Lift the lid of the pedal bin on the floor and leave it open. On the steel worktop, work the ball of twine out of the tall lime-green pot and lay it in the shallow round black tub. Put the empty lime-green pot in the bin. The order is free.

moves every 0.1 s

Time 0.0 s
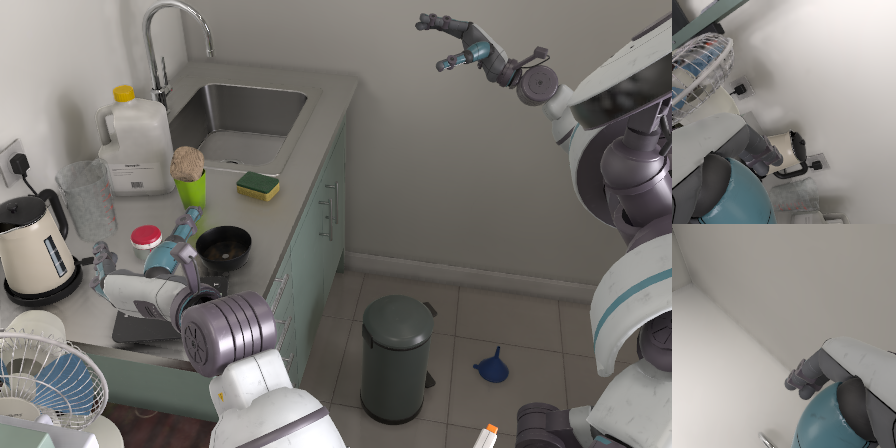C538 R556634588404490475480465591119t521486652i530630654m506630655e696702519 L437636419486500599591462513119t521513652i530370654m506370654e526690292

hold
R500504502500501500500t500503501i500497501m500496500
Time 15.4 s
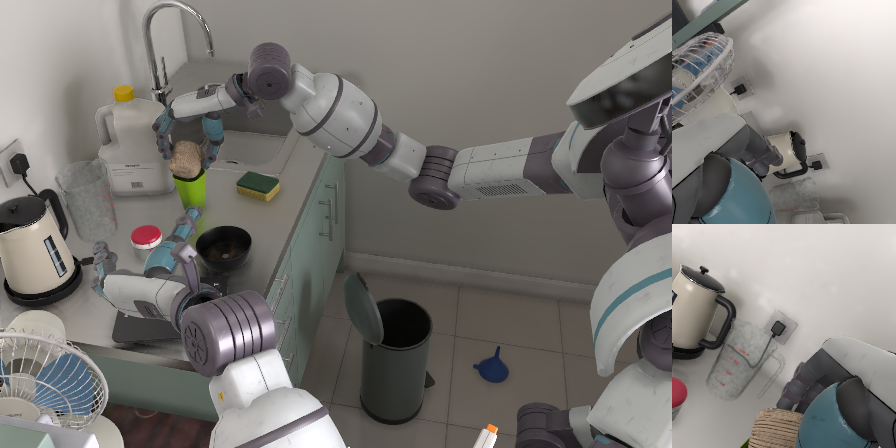C538 R426666523468595501405468504056t522517654i530592654m505595654e558690537 L437636419486500599591462513119t521513652i530370654m506370654e526690292

R507475486
R513483475
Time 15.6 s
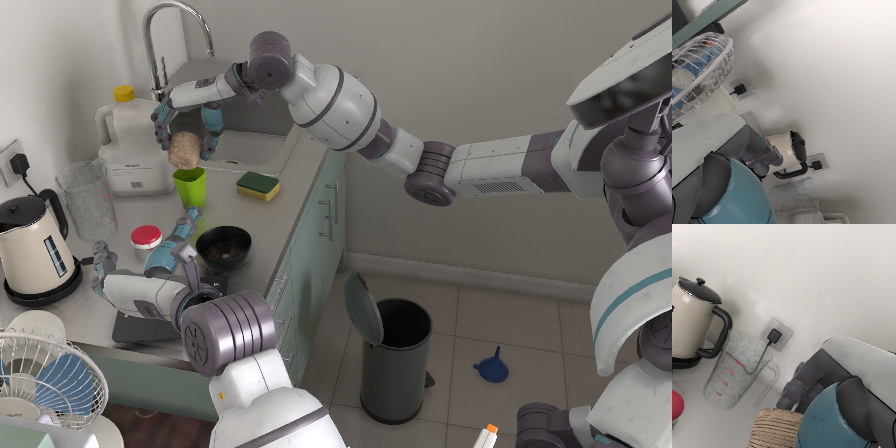C538 R427660520468595501405468505056t522517654i530592654m505595654e556688537 L437636419486500599591462513119t521513652i530370654m506370654e526690292

R518492464
R521498457500500499500
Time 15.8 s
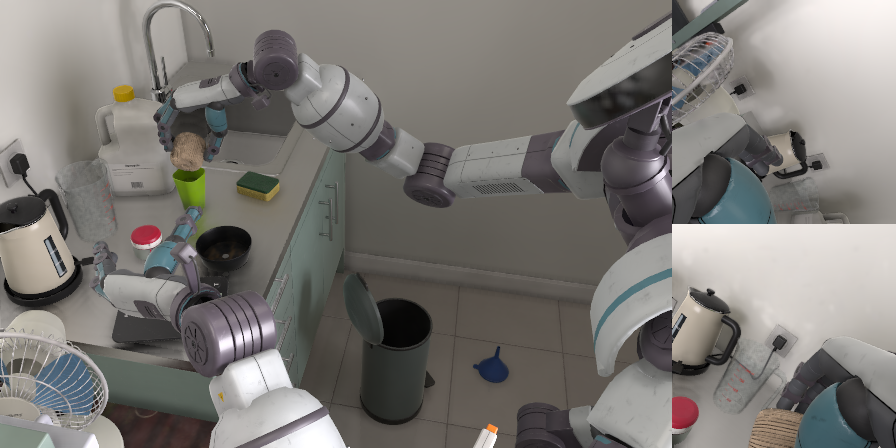C538 R431658513468595501405468505056t522517654i530592654m505595654e556689536 L437636419486500599591462513119t521513652i530370654m506370654e526690292

R522501454
R523502454500501499500
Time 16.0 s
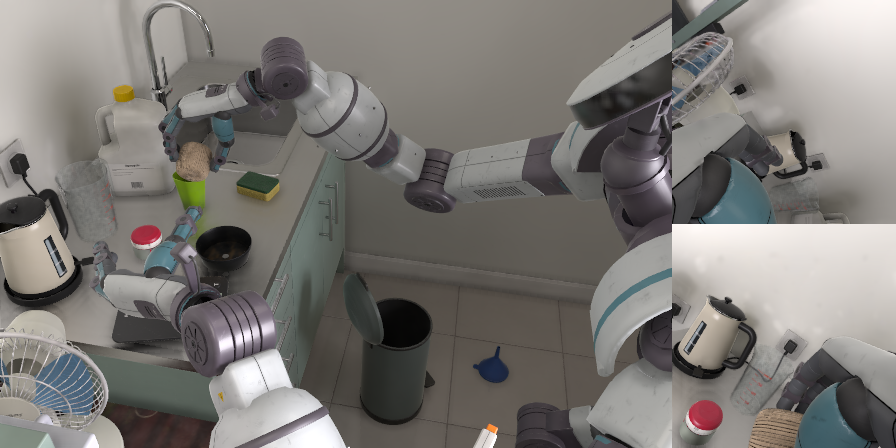C538 R436658504469595501405469505056t522517654i530592654m505595654e556691534 L437636419486500599591462513119t521513652i530370654m506370654e526690292

R523504454
R522506456
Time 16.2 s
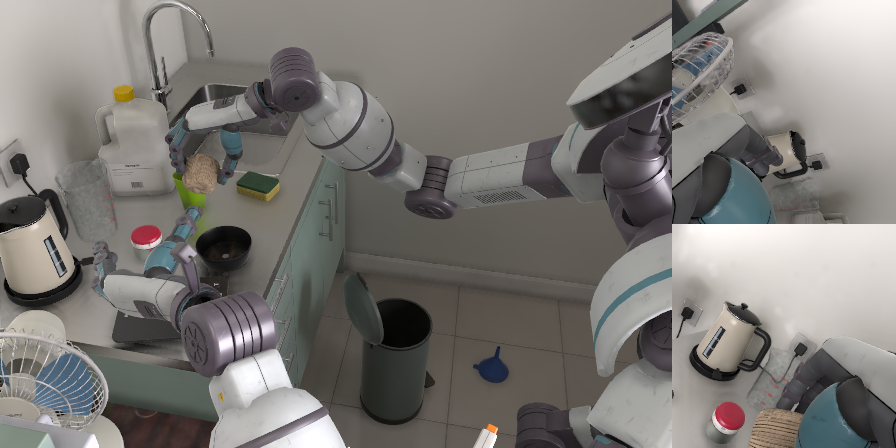C538 R441659494469595502405469506056t522517654i530592654m505595654e555694531 L437636419486500599591462513119t521513652i530370654m506370654e526690292

R517515464500500499500
R512525475
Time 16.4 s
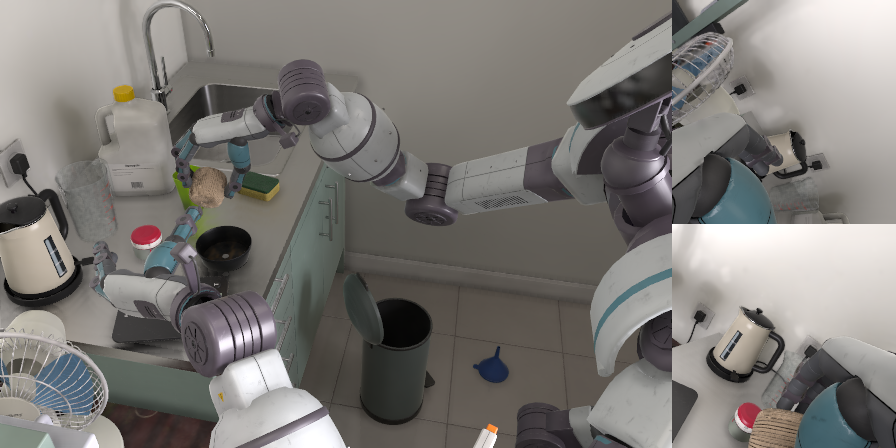C538 R445661486469595502405469507056t522517654i530592654m505595654e556697528 L437636419486500599591462513119t521513652i530370654m506370654e526690292

R506531486500500498500t501513498
R503532495
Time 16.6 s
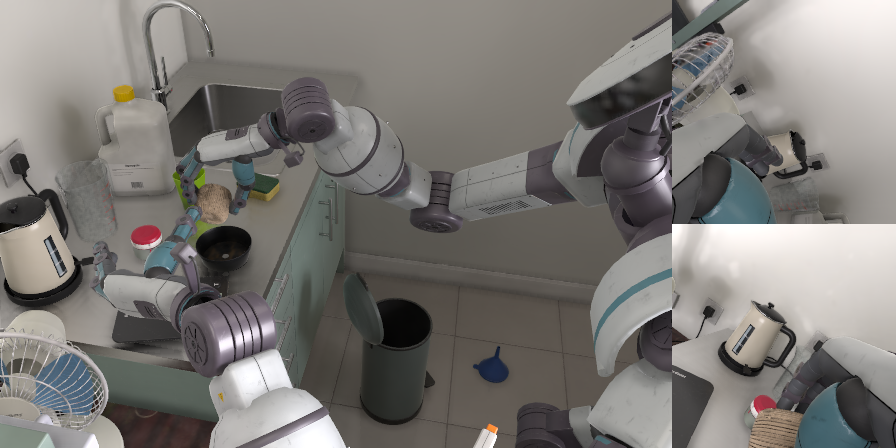C538 R446668483470595502405470507056t522517654i530592654m505595654e558701527 L437636419486500599591462513119t521513652i530370654m506370654e526690292

R501525499
R500517500
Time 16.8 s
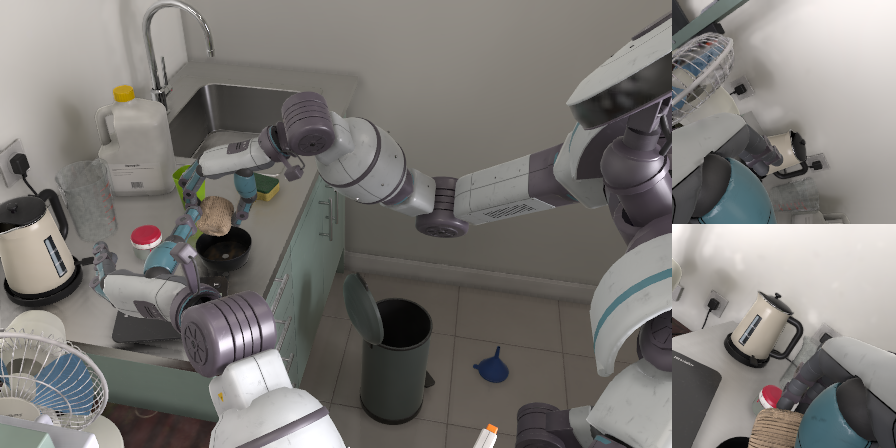C538 R447674483471596502405471507056t522517653i530592654m505595654e561704527 L437636419486500599591462513119t521513652i530370654m506370654e526690292

R500507500
hold
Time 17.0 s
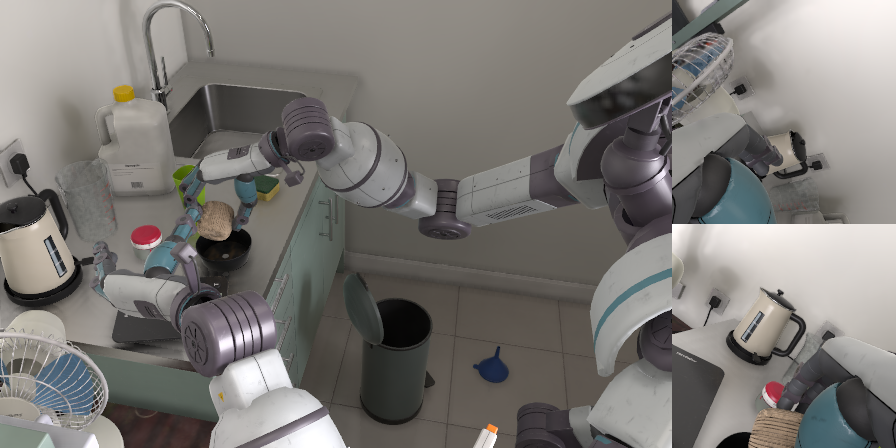C538 R447676483471596502405471507056t522517653i530592654m505595654e562704526 L437636419486500599591462513119t521513652i530370654m506370654e526690292

hold
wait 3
R499499500
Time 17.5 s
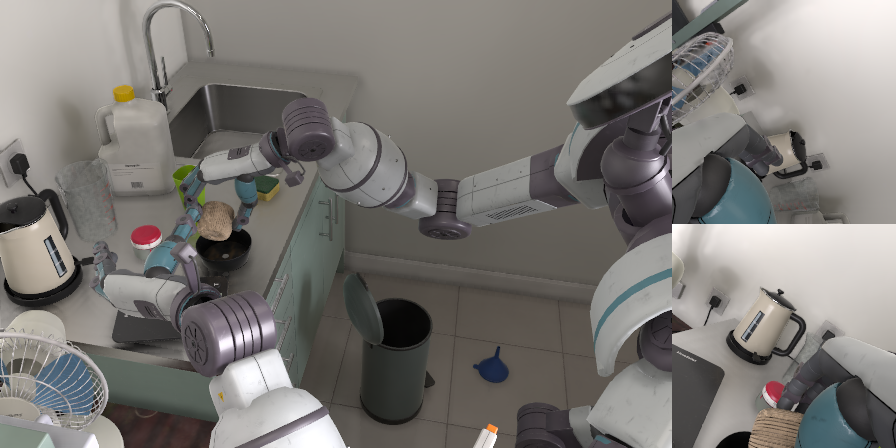C538 R447676483471596502405471507056t522517653i530592654m505595654e562704527 L437636419486500599591462513119t521513652i530370654m506370654e526690292

hold
hold
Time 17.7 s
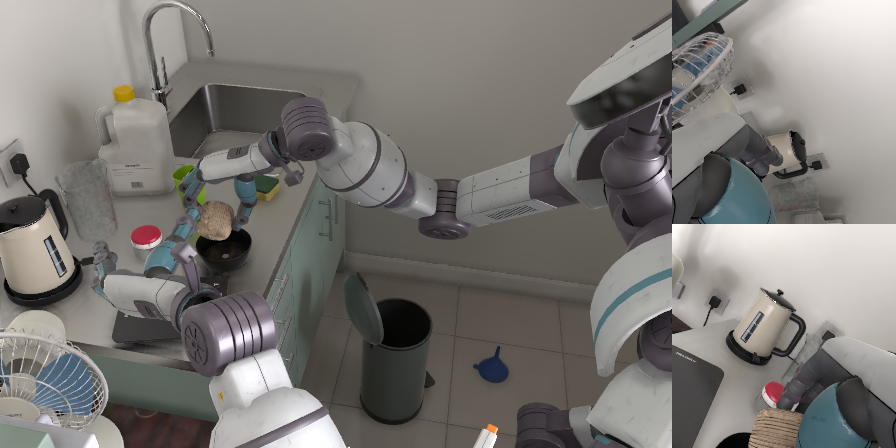C538 R446675483471596502405471507056t522517653i530592654m505595654e562704526 L437636419486500599591462513119t521513652i530370654m506370654e526690292

R500500499
hold
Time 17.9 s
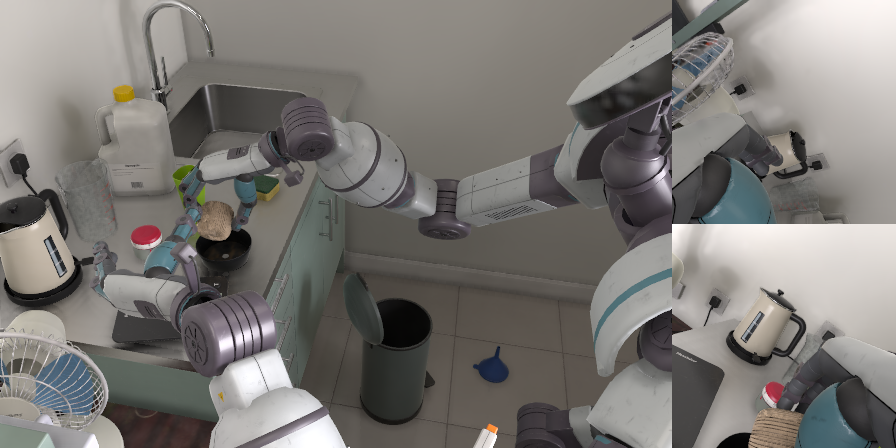C538 R446676482471596502405471506056t522517653i530592654m505595654e562704526 L437636419486500599591462513119t521513652i530370654m506370654e526690292

R500501500
R501506500
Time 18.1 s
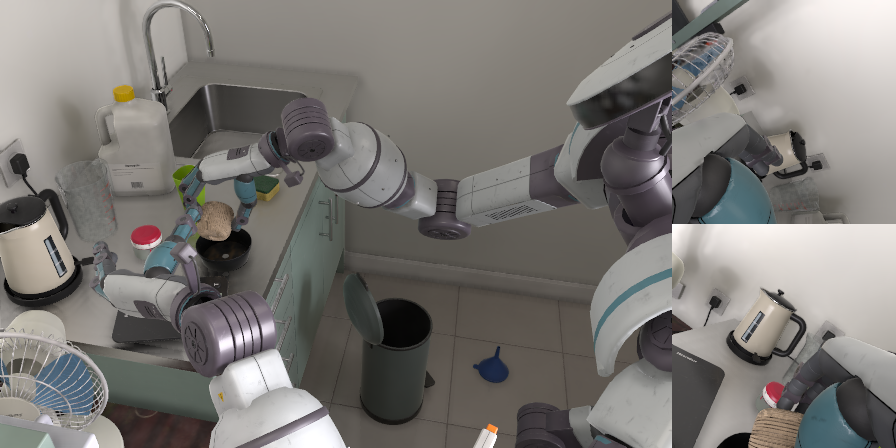C538 R446676482471596502405471506056t522517653i530592654m505595654e562704526 L437636419486500599591462513119t521513652i530370654m506370654e526690292

R501512500
R501517500
